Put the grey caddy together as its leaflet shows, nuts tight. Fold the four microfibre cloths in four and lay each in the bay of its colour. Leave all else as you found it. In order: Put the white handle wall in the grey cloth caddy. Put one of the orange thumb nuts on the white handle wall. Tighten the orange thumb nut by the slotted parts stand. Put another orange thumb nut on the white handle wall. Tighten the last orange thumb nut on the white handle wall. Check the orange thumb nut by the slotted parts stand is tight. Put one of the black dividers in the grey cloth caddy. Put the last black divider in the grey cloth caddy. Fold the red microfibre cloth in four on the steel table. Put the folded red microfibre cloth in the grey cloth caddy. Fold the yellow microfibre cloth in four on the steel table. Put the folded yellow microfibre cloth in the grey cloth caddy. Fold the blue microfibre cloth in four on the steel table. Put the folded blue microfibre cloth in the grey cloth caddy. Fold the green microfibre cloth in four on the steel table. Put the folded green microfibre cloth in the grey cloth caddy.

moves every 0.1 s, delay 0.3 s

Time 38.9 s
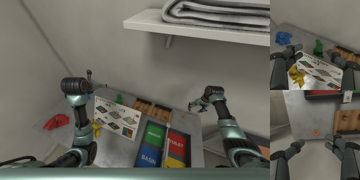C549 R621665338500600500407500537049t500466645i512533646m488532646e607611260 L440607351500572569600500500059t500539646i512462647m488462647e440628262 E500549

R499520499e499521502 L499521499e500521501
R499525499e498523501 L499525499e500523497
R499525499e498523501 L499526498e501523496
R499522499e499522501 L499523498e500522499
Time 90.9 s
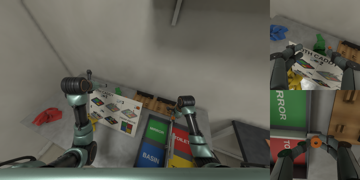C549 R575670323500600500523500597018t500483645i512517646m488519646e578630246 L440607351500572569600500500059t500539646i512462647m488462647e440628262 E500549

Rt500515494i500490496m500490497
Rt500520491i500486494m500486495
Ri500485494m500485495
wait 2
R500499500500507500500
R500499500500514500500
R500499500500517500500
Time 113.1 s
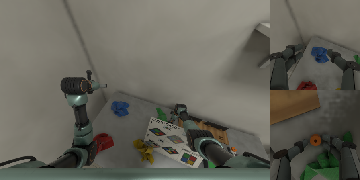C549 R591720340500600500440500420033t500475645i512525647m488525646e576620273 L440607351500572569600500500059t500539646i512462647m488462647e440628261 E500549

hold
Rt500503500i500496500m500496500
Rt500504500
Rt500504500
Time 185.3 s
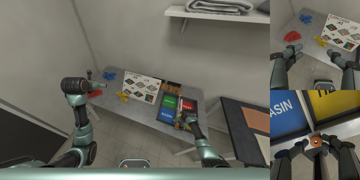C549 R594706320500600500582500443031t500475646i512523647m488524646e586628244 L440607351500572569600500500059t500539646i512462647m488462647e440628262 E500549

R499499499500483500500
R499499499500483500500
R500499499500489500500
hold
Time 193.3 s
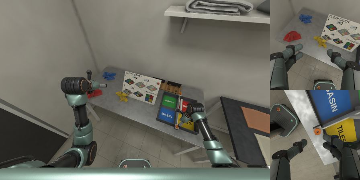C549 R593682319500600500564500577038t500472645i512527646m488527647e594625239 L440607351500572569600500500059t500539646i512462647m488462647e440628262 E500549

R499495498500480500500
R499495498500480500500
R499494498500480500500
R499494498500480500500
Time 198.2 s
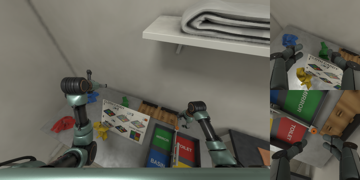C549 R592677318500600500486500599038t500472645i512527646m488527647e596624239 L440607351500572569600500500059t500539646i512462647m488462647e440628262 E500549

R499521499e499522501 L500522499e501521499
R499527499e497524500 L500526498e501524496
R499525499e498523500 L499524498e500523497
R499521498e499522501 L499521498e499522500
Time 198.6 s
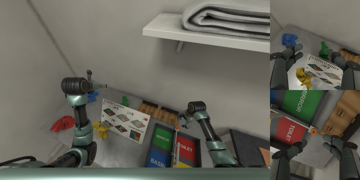C549 R592678318500600500486500599038t500472645i512527646m488527647e596624239 L440608351500572569600500500059t500539646i512462647m488462647e439628261 E500549

R499521499e500522501 L499521499e500522501
R500520499e500522501 L499521499e500522501
R500516499e502521501 L500516499e500520505
Re502514501 L500508499e500513506
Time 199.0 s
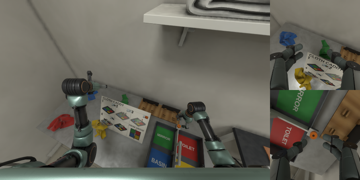C549 R592679318500600500486500599038t500472645i512527646m488527647e595624239 L440609351500572569600500500059t500539646i512462647m488462647e439628260 E500549

hold
hold
hold
hold
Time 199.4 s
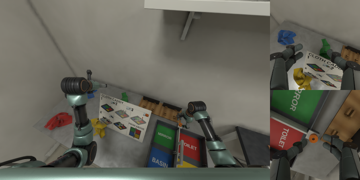C549 R592677318500600500486500599038t500472645i512527646m488527647e596624238 L440607351500572569600500500059t500539646i512462647m488462647e439627262 E500549

R500502499500497500500t500501500m500499500
R501505498500493500500t500503500i500498500m500497500
R502508497500489500500t500501500i500499500m500499500
R503509496500488500500t500505499i500496499m500495499
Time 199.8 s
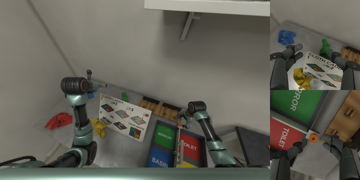C549 R592677318500600500484500599038t500472645i512527646m488527647e596624239 L440607351500572569600500500059t500539646i512462647m488462647e440628262 E500549

R503510496500487500500t500499500i500500501m500501500
R503510496500488500500
R502512497501491500500t500497501
R501513499
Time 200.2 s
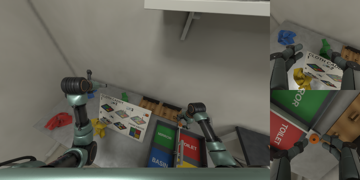C549 R593681317500600500468500595031t500476645i512524646m488524646e596624237 L440607351500572569600500500059t500539646i512462647m488462647e440628262 E500549

R499508499
R499502499500499500500
hold
hold
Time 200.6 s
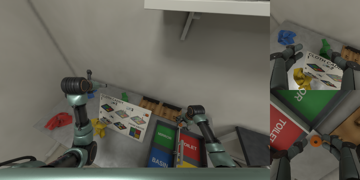C549 R594686317500600500461500592036t500473645i512526647m488526646e595625237 L440607351500572569600500500059t500539646i512462647m488462647e440628262 E500549

hold
hold
hold
R500499500
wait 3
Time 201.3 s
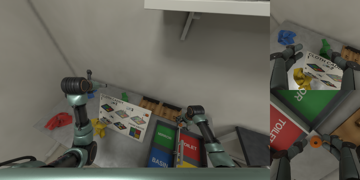C549 R594686316500600500460500592036t500473645i512526647m488526646e595625237 L440607351500572569600500500059t500539646i512462647m488462647e440628262 E500549

Rt500505500i500494500m500495500
hold
Rt500505500i500494500
Rt500505500i500494499m500495500
Rt500505500i500494499m500495500
Rt500500499i500499500
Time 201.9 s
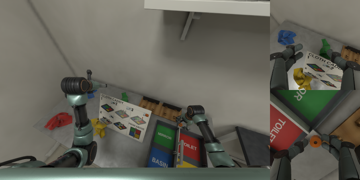C549 R594686317500600500460500592030t500476645i512522647m488523646e595625237 L440607351500572569600500500059t500539646i512462647m488462647e440628262 E500549

Rt500502499m500499500
R499500499t500513495i500490496m500492497
Rt500524490i500482493m500484493
Rt500530486i500477490m500479491
R499499499500501500500t500532484i500475489m500478491
Rm500479491
hold
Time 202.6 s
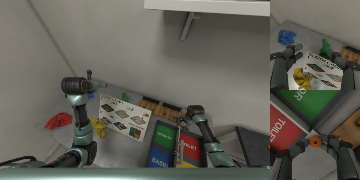C549 R594686317500600500459500591023t500478645i512520647m488517646e594625237 L440607351500572569600500500059t500539646i512462647m488462647e440628262 E500549

hold
R499499499500508499500
R499499499500515499500
R498499498500519500500
R497499498501520500500
R496499498501522500500
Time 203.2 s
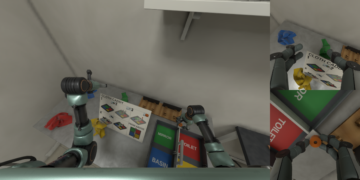C549 R594686317500600500463501593022t500478645i512521647m488515645e594625237 L440607351500572569600500500059t500539646i512462647m488462647e439628262 E500549

R497499498500519500500t500528486i500471488
R497499499499513500500
Rt500527486
Ri500471488
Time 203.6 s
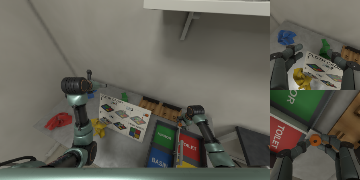C549 R594686317500600501486499599018t500482644i512523648m488512644e594625237 L440607351500572569600500500059t500539646i512462647m488462647e439628262 E500549

Ri500470487m500492496
R497499499t500523488i500472489m500494497
Rt500511496i500487496m500497499
Rt500499500i500501500m500501500
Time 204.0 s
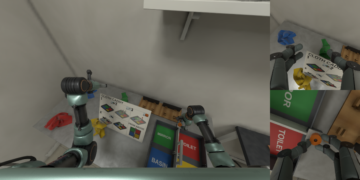C549 R594686317500600500494500600014t500484644i512523648m488506642e594625237 L440607351500572569600500500059t500539646i512462647m488462647e439628262 E500549

Rt500498500i500502500m500502500
Rt500497500i500503500m500503500
Rt500496500i500505500m500504500
Rt500490501i500509500m500515503
Rt500488501i500505499m500521504
Rt500488501i500500499m500525504
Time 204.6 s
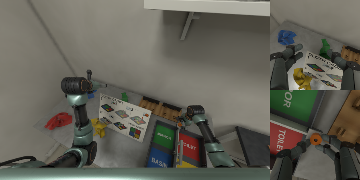C549 R594686317500600500495500600017t500482644i512524648m488508642e594625237 L440607351500572569600500500059t500539646i512462647m488462647e439628262 E500549

Rt500494501m500515503
Rt500500501m500504501
Rm500497501
Rt500502500m500496500
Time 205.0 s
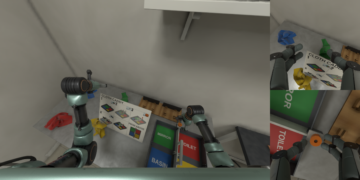C549 R594686316500600500494500600040t500471645i512530647m488526645e594625237 L440607351500572569600500500059t500539646i512462647m488462647e440628262 E500549

hold
hold
R500490499t500506500i500495500m500495500
R499481501m500495500
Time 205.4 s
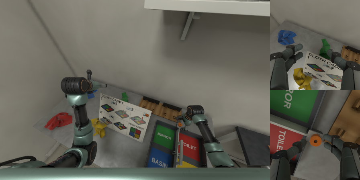C549 R594686317500600500494500600041t500471646i512529647m488529647e594625237 L440607351500572569600500500059t500539646i512462647m488462647e440628262 E500549

R499477509501503500500i500495500m500495500
R497481518501506500500t500505500i500495500m500495500
R497486527501509500500t500501500i500499500m500499500 L499499499
R496489532501510500500t500509497i500494498m500494498
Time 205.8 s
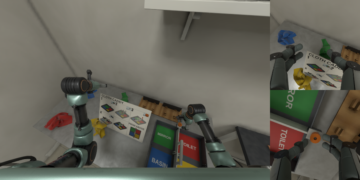C549 R594681318500600500496500600031t500476646i512524647m488524647e596624238 L440607351500572569600500500059t500539646i512462647m488462647e440628262 E500549

R496490534501510500500t500502500i500497500m500497500
R496491533501510500500t500508497i500494498m500494498
R496492534501511500500t500514495i500489497m500489497
R496494533501511499500t500498501i500500501m500501501
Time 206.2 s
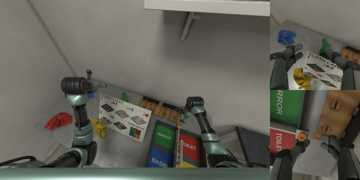C549 R593676329500600501507499600022t500481645i512520646m488520646e592624247 L440607351500572569600500500059t500539646i512462647m488462647e440628262 E500549

R495499534501510499500
R496505533501509500500i500506502m500506502
R496507533502509500500
R495507532502509500500
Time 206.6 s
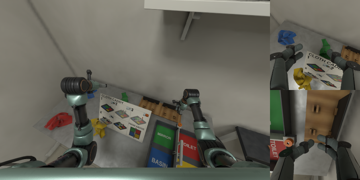C549 R591674345501600502524498597015t500484644i512516646m488516646e584622264 L440607351500572569600500500059t500539646i512462647m488462647e440628262 E500549

R496505527501507499500
R497503520501505499500
R498501511
R499500503501501500500
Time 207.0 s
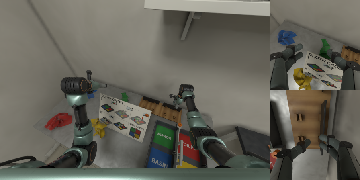C549 R589678358501600503535497594021t500480645i512519646m488519646e579617277 L440607351500572569600500500059t500539646i512462647m488462647e440628261 E500549

hold
hold
R501502500
R501506502500501500500t500505498i500496499m500496499
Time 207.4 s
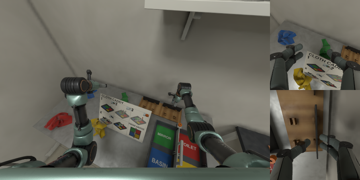C549 R589678361501600503538497593022t500480645i512519646m488519646e578615280 L440607351500572569600500500059t500539646i512462647m488462647e440628261 E500549

R502509503t500502500i500498500m500498500
R502511503500501500500t500507498i500495499m500495499
R501512501t500499501i500501501m500501501
R500512500i500500501m500501501
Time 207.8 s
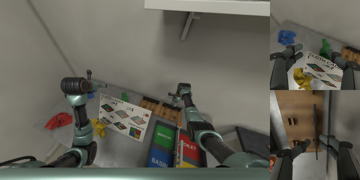C549 R589681362501600503538497592017t500483645i512517646m488517646e577614281 L440607351500572569600500500059t500539646i512462647m488462647e440628261 E500549

R499510498
R499507498
R499504499
R500501499
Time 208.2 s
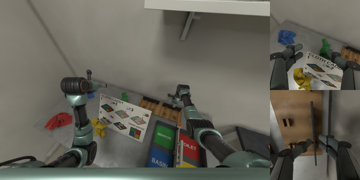C549 R590686362501600503539497592017t500483645i512517647m488517647e577613283 L440607351500572569600500500059t500539646i512462647m488462647e440628261 E500549

hold
hold
Rt500505500i500494500m500494500
hold
Rt500505500i500494500m500494500
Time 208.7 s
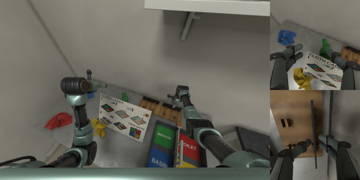C549 R590687362501600503539497592017t500482645i512517647m488517647e576612283 L440607351500572569600500500059t500539646i512462647m488462647e440628261 E500549

Rt500505500i500494499m500494499
Rt500505500i500494499m500494499
Rt500505500i500494500m500494500
Rt500501500i500499500m500499500
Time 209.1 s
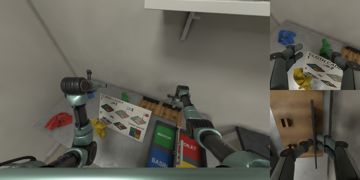C549 R590687362501600503539497592007t500487645i512511647m488512647e576613283 L440607351500572569600500500059t500539646i512462647m488462647e440628261 E500549

Rt500505497i500496498m500497498
Rt500510495i500493496m500493496
Rt500514493i500490495m500491495
Rt500513494m500491496
hold
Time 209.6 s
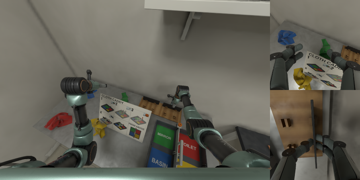C549 R590687362501600503539497592002t500490646i512508647m488508647e577613283 L440607351500572569600500500059t500539646i512462647m488462647e440628261 E500549

hold
R499494499
R499490499
R500487499
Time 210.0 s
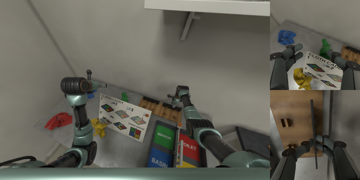C549 R590687362501600503539497592000t500491645i512507646m488508646e577613283 L440607351500572569600500500059t500539646i512462647m488462647e440628261 E500549

R500487498
R500484498
R500482499
R500477499
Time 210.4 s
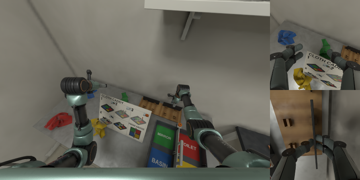C549 R590683362501600503539496592000t500491645i512508646m488508646e577613282 L440607351500572569600500500059t500539646i512462647m488462647e440628261 E500549

R499473499
R499472499
R499475497
R496481489
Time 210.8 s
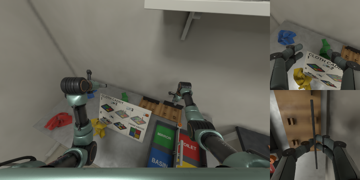C549 R590675362501600504539496592000t500491645i512507646m488508646e578614281 L440607351500572569600500500059t500539646i512462647m488462647e440628261 E500549

R491487478
R483493469
R477497465
R473500463500499500500
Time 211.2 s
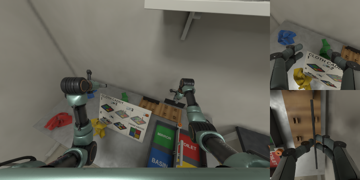C549 R588667358501600504539496592000t500491645i512508646m488508646e579616277 L440607351500572569600500500059t500539646i512462647m488462647e440628261 E500549

R472501463
R472501463
R474501466
R478501470
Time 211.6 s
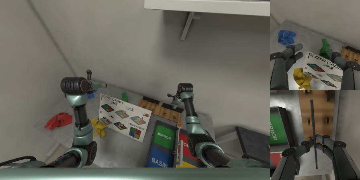C549 R578667344502600504538496592000t500491645i512507646m488508646e576625264 L440607351500572569600500500059t500539646i512462647m488462647e440628262 E500549

R484501477499499500500
R491500487
hold
hold
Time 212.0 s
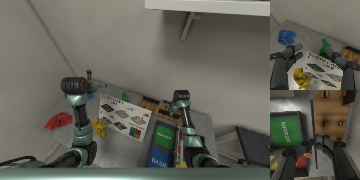C549 R570667333501600504538496592000t500491645i512507646m488508646e571629255 L440607351500572569600500500059t500539646i512462647m488462647e440628262 E500549

hold
R508499496
R516499492
R525499488
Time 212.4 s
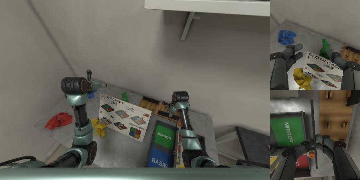C549 R568668331501600503537496593000t500491645i512507646m488508646e569630252 L440607351500572569600500500059t500539646i512462647m488462647e440628262 E500549

R530498487
R532498487
R532499487
R532499486
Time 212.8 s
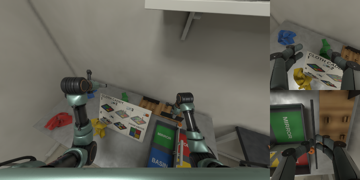C549 R577667328502600503537496593000t500491645i512507646m488508646e580629249 L440607351500572569600500500059t500539646i512462647m488462647e440628262 E500549

R531498487
R525498489
R519498491
R510499494
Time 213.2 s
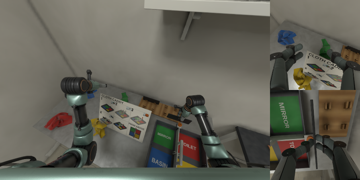C549 R590667323501600503537496593000t500491645i512507646m488508646e596624243 L440607351500572569600500500059t500539646i512462647m488462647e439628262 E500549

hold
R499499499
hold
hold
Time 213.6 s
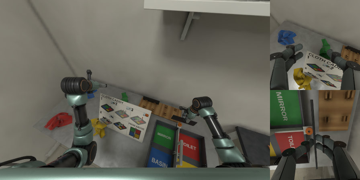C549 R596667321501600503537496593000t500491645i512508646m488508646e602620240 L440607351500572569600500500059t500539646i512462647m488462647e439628262 E500549

hold
B497497500
B489489500
B477478499
B466468499
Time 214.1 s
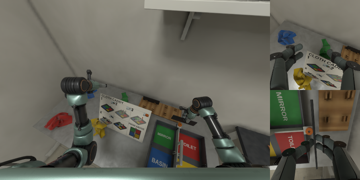C549 R596667321501600503537497593000t500491645i512507646m488508646e602620240 L440607351500572569600500500059t500539646i512462647m488462647e440628261 E500549

B460463498
Ri500490495 B460462498
B465467498
B474475499
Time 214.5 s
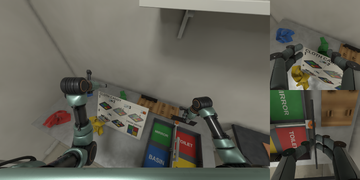C550 R596667319502600503537497593000t500491645i512508646m488508646e606620235 L440608350500572569600500500059t500539646i512462647m488462647e443628257 E500549

B486487500
B491498500
B485508500
B471514500
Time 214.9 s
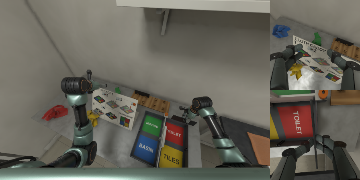C549 R594667322501600504537496593000t500491645i512507646m488508646e600621243 L439607352500572570600501500059t500539646i512462647m488462647e437628264 E500549

B456519500
B447522500
B443523500
B446521500
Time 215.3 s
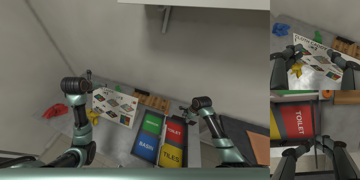C550 R595668319501600502537497593000t500491645i512507646m488508646e601620233 L440608350500573568600500500059t500539646i512462647m488462647e438627255 E500549

B451519500
B464515500
B477510500
B491504500
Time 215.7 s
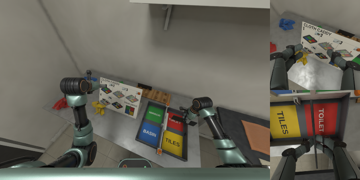C549 R596667321502600504537496593000t500491645i512507646m488508646e603620242 L440607351500572570600500500059t500539646i512462647m488462647e440628264 E500549

hold
hold
hold
hold
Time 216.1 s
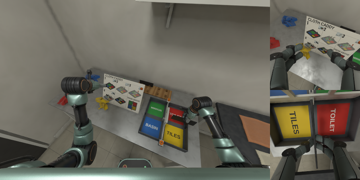C549 R596667322502600504537496593000t500491645i512507646m488508646e603620242 L440607352500572570600500500059t500539646i512462647m488462647e440628264 E500549

hold
hold
hold
hold
